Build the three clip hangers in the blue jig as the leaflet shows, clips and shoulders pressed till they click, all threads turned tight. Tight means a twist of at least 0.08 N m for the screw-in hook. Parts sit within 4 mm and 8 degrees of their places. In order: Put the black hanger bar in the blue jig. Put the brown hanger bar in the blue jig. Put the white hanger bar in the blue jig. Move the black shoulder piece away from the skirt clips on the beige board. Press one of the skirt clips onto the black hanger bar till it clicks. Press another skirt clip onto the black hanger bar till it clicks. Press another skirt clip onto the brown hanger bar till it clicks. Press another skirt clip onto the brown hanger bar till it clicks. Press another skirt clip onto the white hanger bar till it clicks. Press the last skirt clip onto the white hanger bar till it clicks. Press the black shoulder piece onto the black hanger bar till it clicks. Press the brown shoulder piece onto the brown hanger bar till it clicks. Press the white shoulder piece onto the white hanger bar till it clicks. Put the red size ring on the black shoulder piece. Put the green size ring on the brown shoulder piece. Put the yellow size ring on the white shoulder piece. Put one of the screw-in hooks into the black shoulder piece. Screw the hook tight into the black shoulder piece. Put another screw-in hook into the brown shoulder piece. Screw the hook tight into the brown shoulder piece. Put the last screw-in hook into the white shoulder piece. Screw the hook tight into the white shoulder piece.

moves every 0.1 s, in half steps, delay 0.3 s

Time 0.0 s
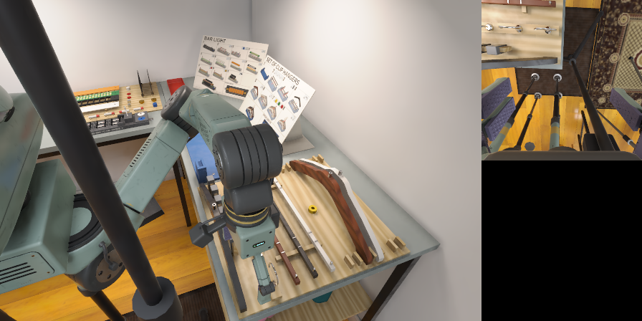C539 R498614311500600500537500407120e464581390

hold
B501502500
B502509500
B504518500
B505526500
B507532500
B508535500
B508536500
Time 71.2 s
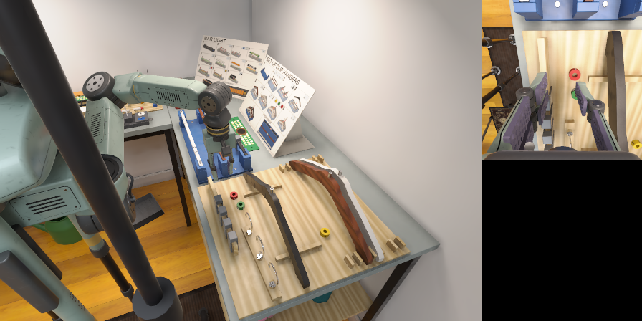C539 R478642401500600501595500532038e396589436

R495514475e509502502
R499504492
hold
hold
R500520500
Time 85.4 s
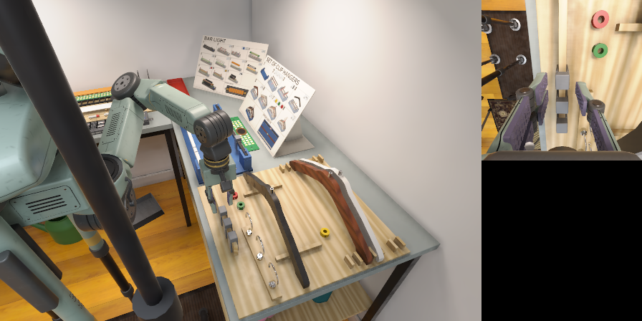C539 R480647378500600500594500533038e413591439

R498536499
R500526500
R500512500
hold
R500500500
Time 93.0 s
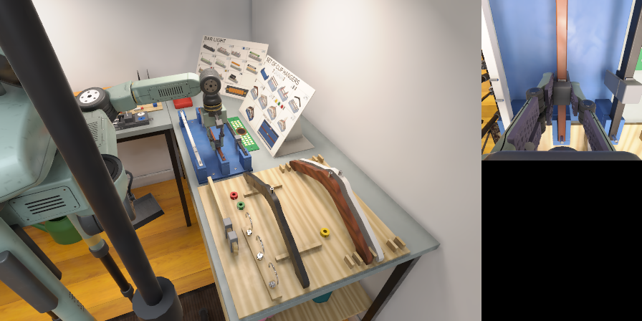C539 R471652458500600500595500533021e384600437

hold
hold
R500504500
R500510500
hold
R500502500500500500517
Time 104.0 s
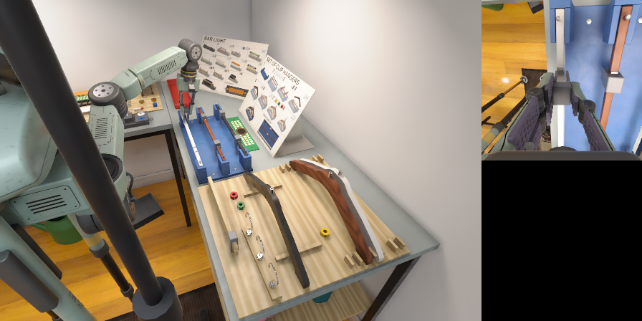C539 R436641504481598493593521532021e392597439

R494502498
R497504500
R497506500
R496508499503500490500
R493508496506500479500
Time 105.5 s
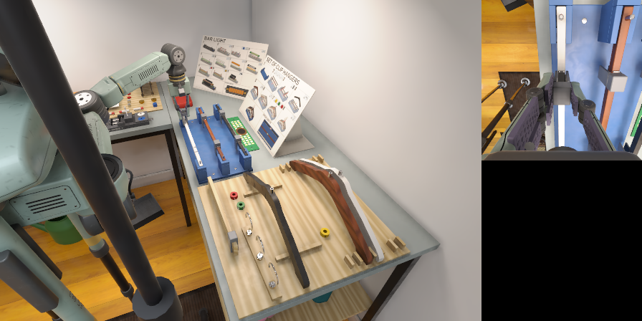C539 R433644503500600500595500532021e377602434

R500522500
R500516500
R500516500
R500522500
R500528500
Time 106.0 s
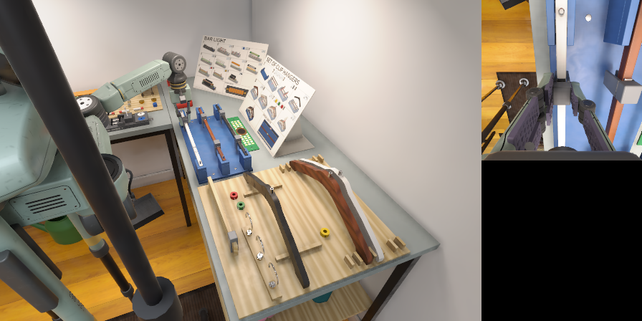C539 R433652503501600500595500532021e376606435

R502534501
R502536501
R502534501
R502524501
R502510501
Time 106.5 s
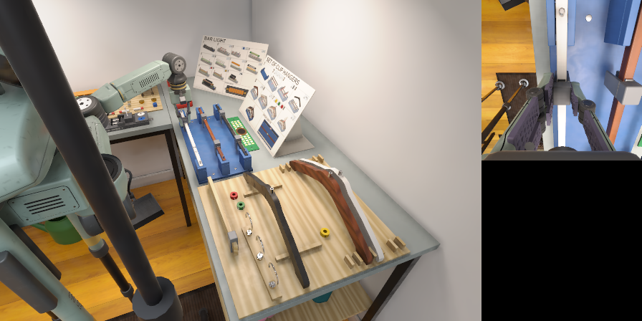C539 R433652503501600500595499532021e376606435

R502500501
R500494500
R500492500
hold
hold
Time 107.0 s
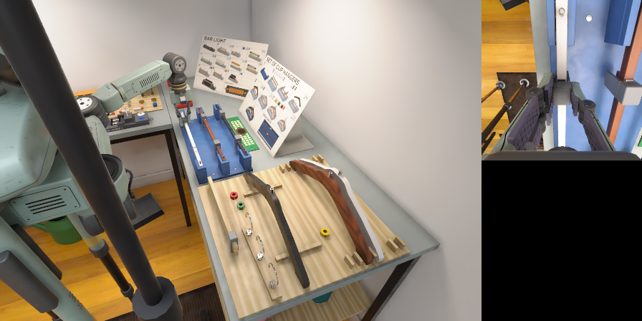C539 R433652503500600500595500532021e376606435

hold
R502504501
R502510501
hold
R501504498500500500517
hold
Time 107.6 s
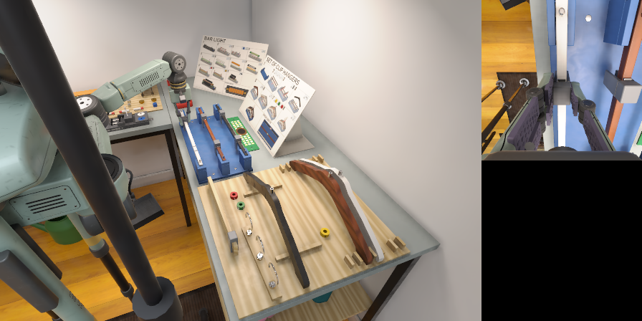C539 R433652503500600499595500532021e376606435

hold
hold
hold
hold
hold
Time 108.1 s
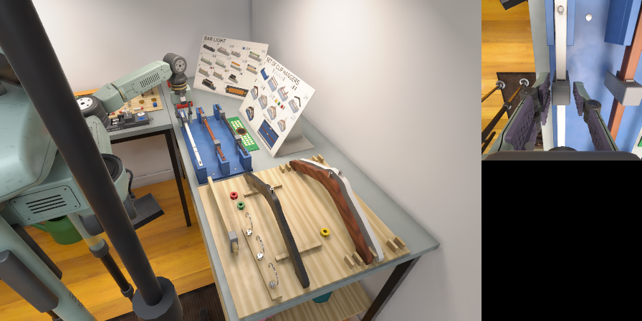C539 R433653503500600499595500532038e376606435

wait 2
R504478493
R509460476
R520462447
R530476419
R535486404
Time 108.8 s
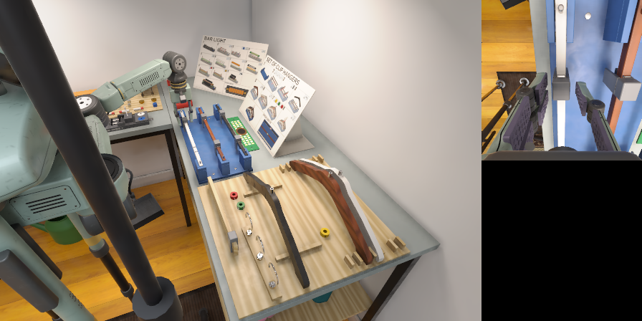C539 R434648501500600499595500532038e375603434

R537490401
R537494401
R537496401
R538496400
R540496401
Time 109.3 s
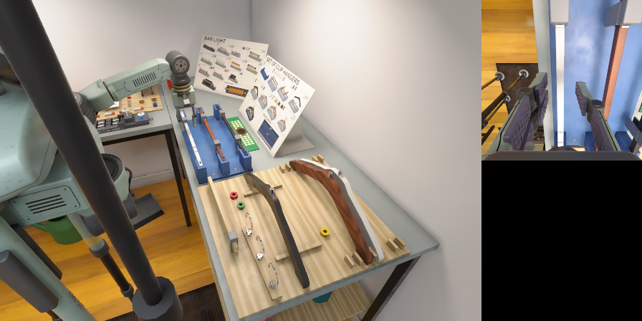C539 R443644476500600500595500533038e368600429

R538498400e498484493
R536500403e504480495
R537500401
R538498400
R538500400
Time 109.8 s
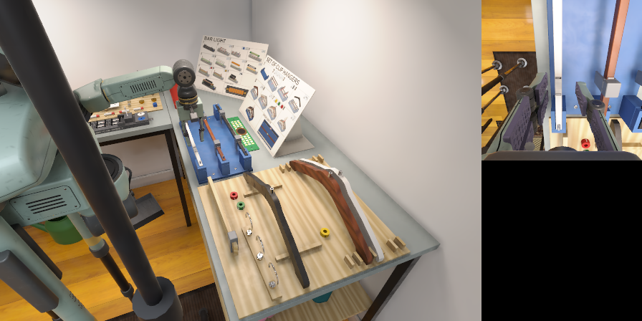C539 R453643449500600500595500533038e367596427

R537500401
R538500400
R540500401e548490521
R538500400e560500528
R539500402e565496528
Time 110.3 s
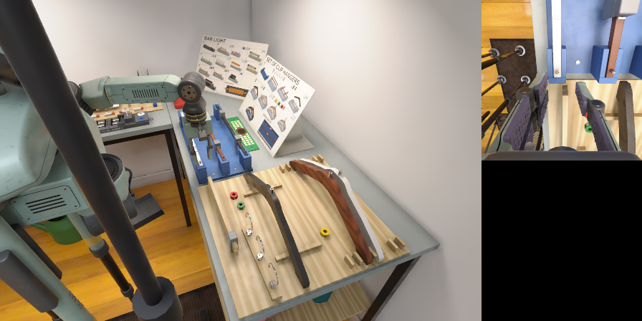C539 R463643422500600500595500533038e373590429

R538500400e580504532
R538500400e589496527
R538502400e599494521
R537502401e611500519
R539504402e624512516
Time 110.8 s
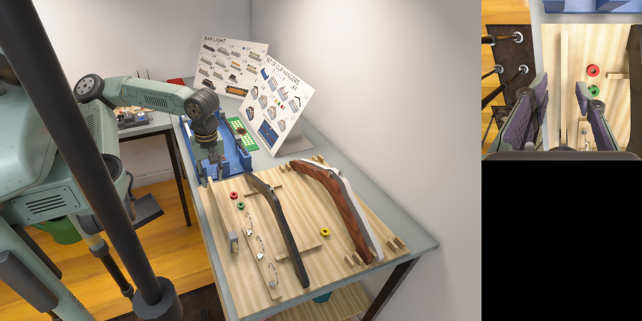C539 R474643395500600500595500533038e393589436

R540504401e630504503
R537506404e628506492
R534506409e628514483
R527512426e606520481
R520514447e574514483
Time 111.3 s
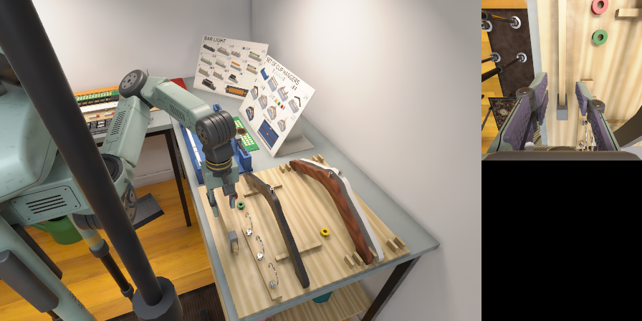C539 R484644368500600500595500533038e427589438

R512510473e534504489
Re508502496
R500500500
R499500502500500500500
R500504500
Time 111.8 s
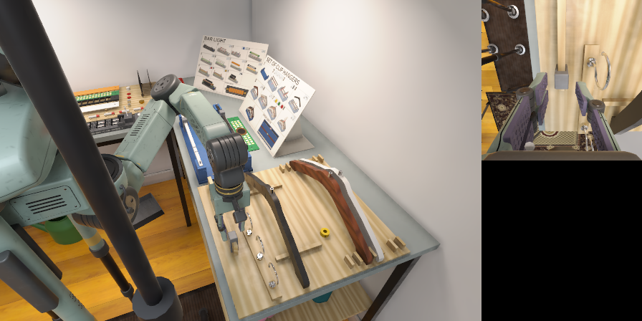C539 R488647356500600500595500533038e444591434

R500518500
R499534502
R499542502
R500538500
R500524500
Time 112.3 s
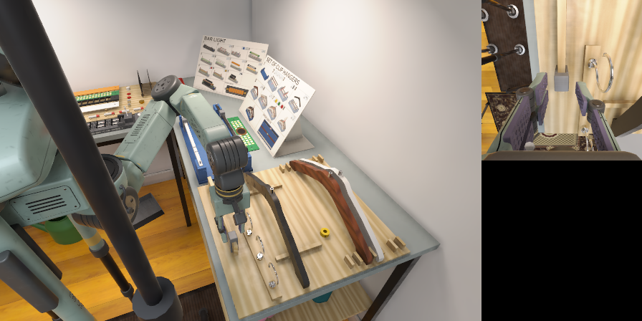C539 R488651356500600500595500533038e444592435

R500512500500498500500
hold
hold
R500500500500500500462
hold
